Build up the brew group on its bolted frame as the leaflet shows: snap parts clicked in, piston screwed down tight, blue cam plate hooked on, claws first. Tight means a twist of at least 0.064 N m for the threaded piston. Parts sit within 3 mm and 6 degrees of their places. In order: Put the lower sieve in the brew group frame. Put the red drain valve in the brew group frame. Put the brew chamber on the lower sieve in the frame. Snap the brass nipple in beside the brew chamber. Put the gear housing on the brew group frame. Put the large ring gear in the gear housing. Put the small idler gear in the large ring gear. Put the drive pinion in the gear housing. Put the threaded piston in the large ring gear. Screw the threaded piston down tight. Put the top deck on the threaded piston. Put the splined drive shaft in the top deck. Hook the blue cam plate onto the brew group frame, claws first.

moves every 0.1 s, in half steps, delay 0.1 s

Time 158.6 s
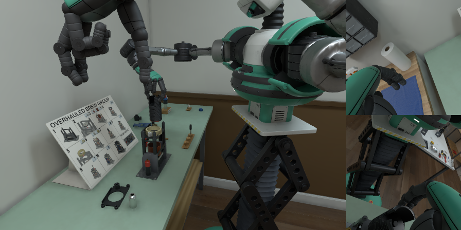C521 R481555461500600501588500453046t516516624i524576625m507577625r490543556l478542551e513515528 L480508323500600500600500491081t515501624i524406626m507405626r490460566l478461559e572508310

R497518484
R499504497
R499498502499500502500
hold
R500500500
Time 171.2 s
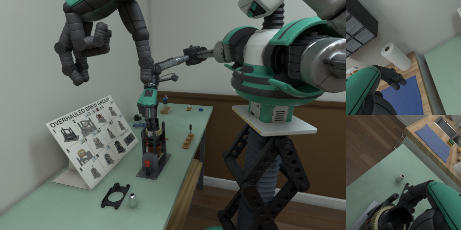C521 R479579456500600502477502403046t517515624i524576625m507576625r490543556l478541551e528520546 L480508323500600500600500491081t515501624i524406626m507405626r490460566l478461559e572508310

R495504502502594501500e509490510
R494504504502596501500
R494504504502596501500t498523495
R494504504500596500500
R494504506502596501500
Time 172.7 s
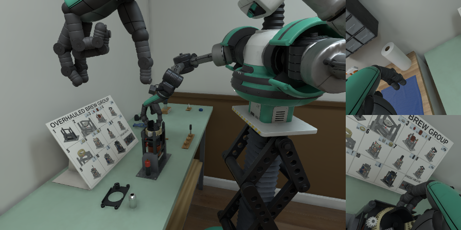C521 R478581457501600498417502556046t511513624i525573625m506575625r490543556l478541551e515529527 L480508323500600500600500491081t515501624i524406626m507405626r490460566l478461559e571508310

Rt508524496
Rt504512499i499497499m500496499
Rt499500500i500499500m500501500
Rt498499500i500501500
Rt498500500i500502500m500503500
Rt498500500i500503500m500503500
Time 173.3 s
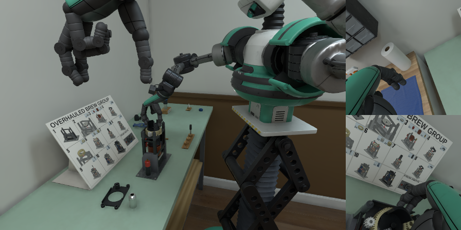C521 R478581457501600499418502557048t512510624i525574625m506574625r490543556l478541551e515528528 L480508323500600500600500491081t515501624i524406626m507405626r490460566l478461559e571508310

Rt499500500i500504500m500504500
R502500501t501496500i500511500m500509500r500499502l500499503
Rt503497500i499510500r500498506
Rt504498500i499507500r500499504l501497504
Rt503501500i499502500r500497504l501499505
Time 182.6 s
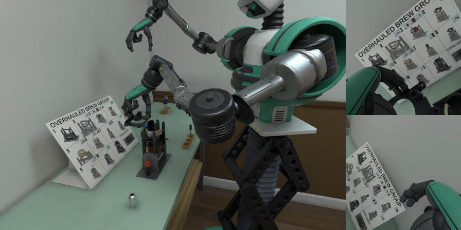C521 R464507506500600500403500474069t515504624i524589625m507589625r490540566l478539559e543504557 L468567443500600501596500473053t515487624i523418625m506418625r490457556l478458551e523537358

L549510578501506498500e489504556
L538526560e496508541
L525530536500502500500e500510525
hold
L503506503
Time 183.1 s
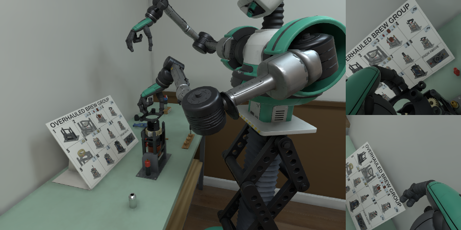C521 R464507506500600500403500474069t515504624i524589625m507589625r490540566l478539559e544504557 L479570460502600500595499470053t515487624i523418625m506418625r490457556l478458551e520539371

hold
hold
L499504497503500499500
L498508495503500497500
L498512495
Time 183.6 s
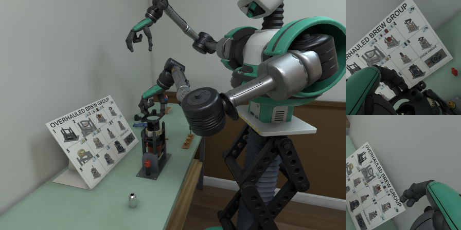C521 R464507506500600500403500474069t515504624i524589625m507589625r490540566l478539559e543504557 L480572461502600501595499470053t515487624i523418625m506418625r490457556l478458551e520540371

L499512497
L500514500
L500516500
L500520500
L500524500
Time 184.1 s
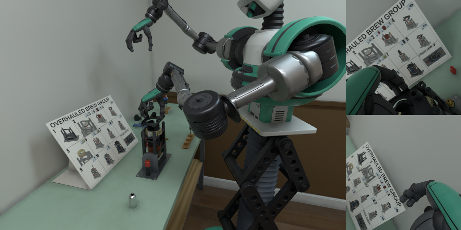C521 R464507506500600500403500474069t515504624i524589625m507589625r490540566l478539559e543504557 L479575460503600502595498470053t515487624i523418625m506418625r490457556l478458551e521541370

L502526501
L502526501
L500516500
hold
hold
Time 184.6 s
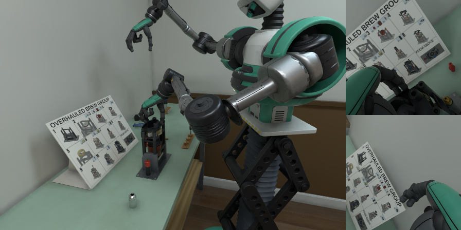C521 R464507506500600500403500474069t515504624i524589625m507589625r490540566l478539559e543504557 L479581461503600502595498470053t515487624i523418625m506418625r490457556l478458551e523544370

L500508500501500498500
L500518500
L501526498
L501532498t503481498i499507500m500507499
L501536498t502481498i500508500m500508499
L501538498
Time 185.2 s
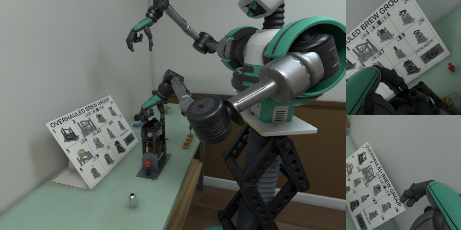C521 R465507506500600500403500474069t515504624i524589625m507589625r490540566l478539559e543504557 L479582461503600503595498470053t514487624i523419625m506419625r490457556l478458551e523544370

hold
hold
hold
L501534498
L501520498
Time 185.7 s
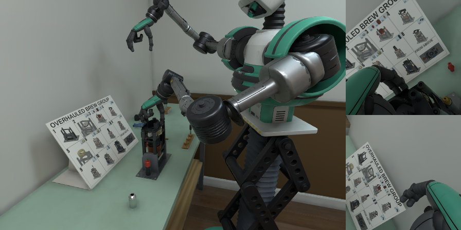C521 R465507506500600500403500474069t515504624i524589625m507589625r490540566l478539559e543504557 L479582461504600503595497470053t514487624i524419626m506419625r490457556l478458551e523544370

L501506498
L501498498
L503494499e498492495
L502492501
hold
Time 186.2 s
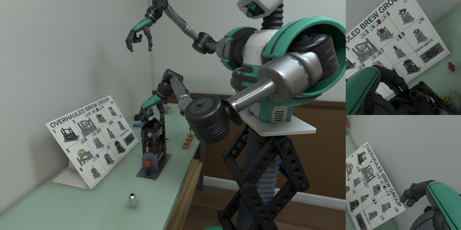C521 R464507506500600500403500474069t515504624i524589625m507589625r490540566l478539559e543504557 L479582460504600502595497470053t515487625i524419626m507419625r490457556l478458551e523544370

L500494500
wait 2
Lt500491499i499504499m500505499
Lt500499500i500499500m500499500
Lt500501500
Lt500502500i500498500m500498500
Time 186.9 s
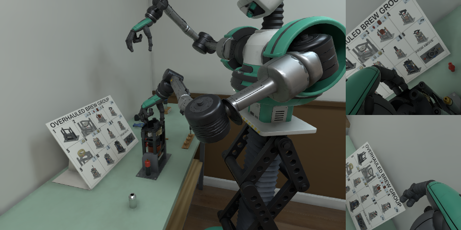C521 R464507506500600500403500474069t515504624i524589625m507589625r490540566l478539559e543504557 L479581460504600502595497470054t515487625i524418626m507418625r490457556l478458551e523543370

Lt500503500i500498500m500497500
Lt500504500i500497500m500497500
Lt500509500i500492500m500492500r500502504l500501503
Lt500510500i500491500m500492500
Li500494500r500502507l501502506
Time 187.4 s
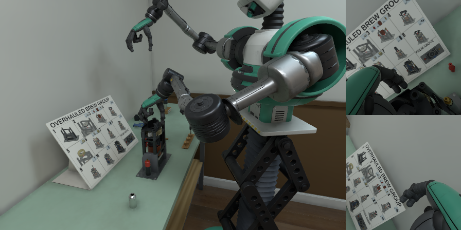C521 R464507506500600500403500474069t515504624i524589625m507589625r490540566l478539559e543504557 L479581460504600502595497470067t515494625i524412626m507412626r490458557l478459552e522543370

Lr500500504l500501503
Lr500500504
Lr500500502l500500502
Lr500500502
Lr500500502
Ll501500502
L500496500r500501501
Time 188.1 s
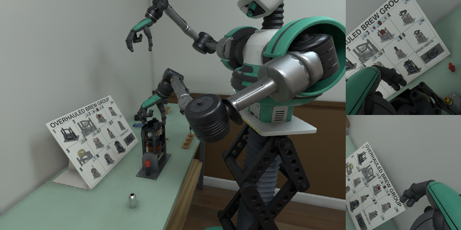C521 R464507506500600500403500474069t515504624i524589625m507589625r490540566l478539559e543504557 L479581460504600502595497470077t515499625i524408626m507408625r490459565l478460558e522543370

L500474500r500501501
L500448500t500499500i500501500m499503500
L502424501t500494500i500507500m499508500
L502418501t500490500i500510500m500512500
L500442500t500490500i500510500m500512500
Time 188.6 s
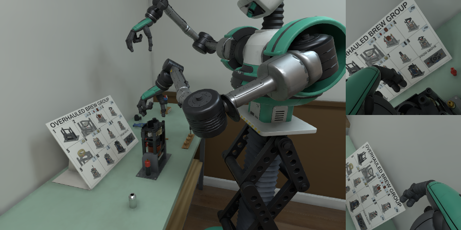C521 R464507506500600500403500474069t515504624i524589625m507589625r490540566l478539559e543504557 L479570461503600502595497470069t515496625i524412626m506413625r490460566l479461559e521540370

L500476500t500491500i500510500m500512500
L500496500501500498500t500491500i500511500m500512500
Lt500491500i500512500m500511500
Lt500491500i500507500m500506500
Lt500490500i500507500m500504500 B500499501
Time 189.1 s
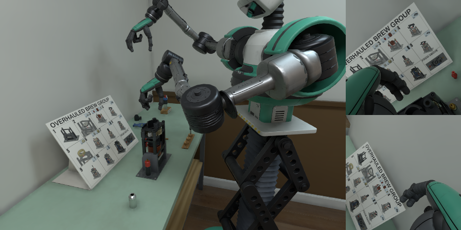C521 R464507506500600500403500474069t515504624i524589625m507589625r490540566l478539559e543504557 L479565461504600503595497470040t515483625i524427626m506430626r490460566l479461559e520538371

Lt501492498i499507498m500505498r500500499 B498496504
Lt500499500i500503500m500501500r499500500 B494492508
Lt500497499i500502499m500501499r499500500 B490486512
Lt501483495i499507498m500507497r500500498l500500499 B488481517
Lt500499500i500499500m500499500r501500500l500501500 B485476521
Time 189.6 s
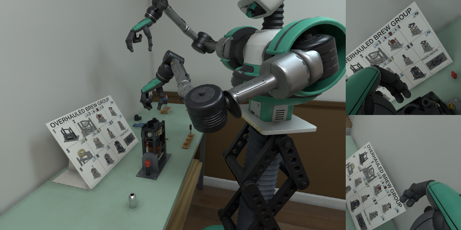C521 R464507507500600500404500472069t515504624i524589625m507589625r490540566l478539559e543504560 L480565461504600503596497472024t515474624i524435625m506435625r489460566l479461559e523538373

Lt500495499i500502500m500502500 B482472525
Lt499508502i501495501m500495502l500500501 B480468528
Lt500504501 B479464531
Li500497501 B477462534
Lt500502501 B475460536
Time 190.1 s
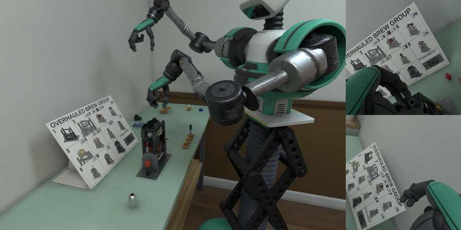C521 R466507512500600500407500463069t515504624i524589625m507589625r490540566l478539559e540504571 L487565468504600503598497481022t515471624i524434625m506434625r491460566l478461560e536538383

B474459536
B474458536
B475458537
B475459536
B476460535
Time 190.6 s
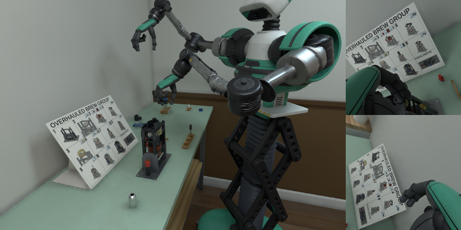C521 R468507519500600500413500451069t515504624i524589625m507589625r490540566l478539559e533504586 L494565478503600503600497494024t515473624i524434626m506434625r491460566l478461560e553538399

B477463533
B479466530
B481470526
B484473523
L499500496 B486478520
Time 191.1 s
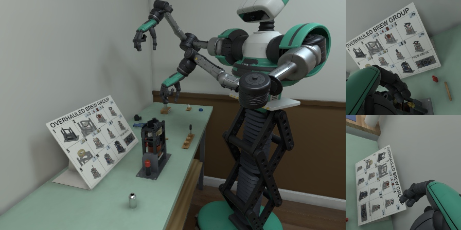C521 R469507525500600500418500443069t515504624i524589625m507589625r490540566l478539559e526504598 L499565487503600504600497504024t515473624i524434626m506434625r491460566l478461560e567538415

B489483515
B492488511
B496493506
hold
hold
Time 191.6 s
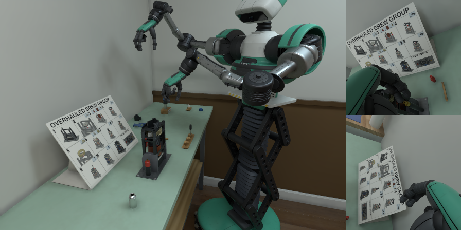C521 R469507527500600500421500439069t515504624i524589625m507589625r490540566l478539559e522504604 L500565490503600504600497509024t515473624i524434626m506434625r491460566l478461560e572538423

hold
hold
hold
hold
hold
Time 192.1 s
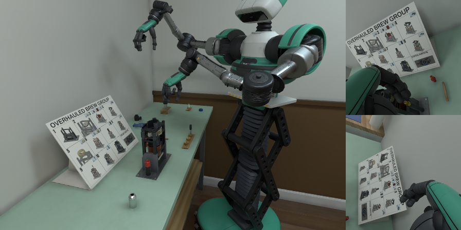C521 R469507526500600500421500439069t515504624i524589625m507589625r490540566l478539559e522504604 L500565490503600504600497509024t515473624i524434626m506434625r491460566l478461560e572538423

hold
hold
L519526526500514500500
L537552551499528502500
L550568568497534501500
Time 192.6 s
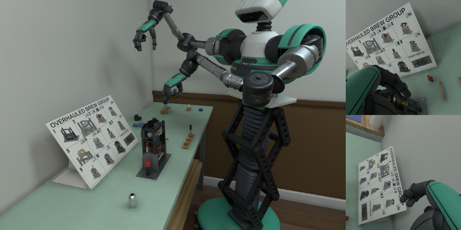C521 R469507526500600500421500439069t515504624i524589625m507589625r490540566l478539559e522504604 L502568493503600504600497503024t515473624i524434626m506434625r491460566l478461560e572538423

L549568566499534502500
L549568566499534502500
L549568566499536502500
L549568566499536504500e505522517
L547568565499534502500
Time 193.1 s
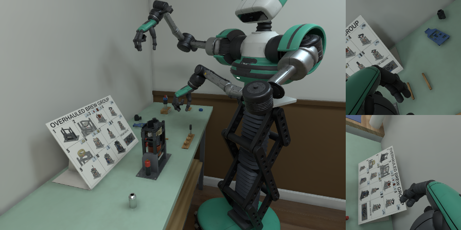C521 R469507526500600500421500439069t515504624i524589625m507589625r490540566l478539559e522504604 L514585510502600501596498473024t515473624i524434626m506434625r491460566l478461560e575547426

L546566563501534503500
L545568560501532503500
L538572549499526502500
L527570537499520502500
L514546520
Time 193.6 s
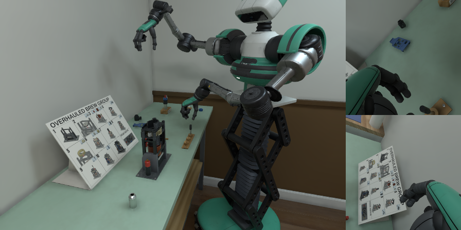C521 R469507526500600500421500439069t515504624i524589625m507589625r490540566l478539559e522504604 L524603524501600500586499448024t515473624i524434626m506434625r491460566l478461560e577553431

L506518506
hold
hold
L501514496
L501528496
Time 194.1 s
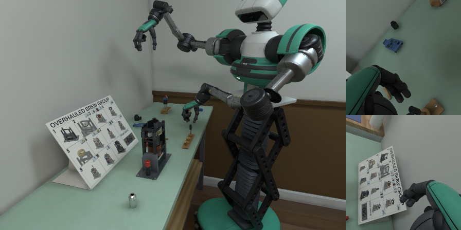C521 R469507526500600500421500439069t515504624i524589625m507589625r490540566l478539559e522504604 L526607526500600500584500446024t515473624i524434626m506434625r491460566l478461560e578555433

L501536496
L501530498e504504501
L501518498
L500506500
hold
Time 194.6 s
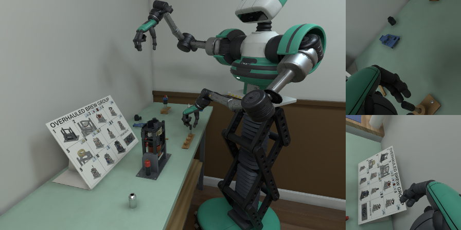C521 R469507526500600500421500439069t515504624i524589625m507589625r490540566l478539559e522504604 L526614525500600500584500446024t515473624i524434626m506434625r491460566l478461560e579557433

Lt500497500i500504500m500502501
Lt500494500i500506500m500504501
Li500506500m500505500
Lt500495500i500507500m500506500
Lt500495500i500506500m500506500
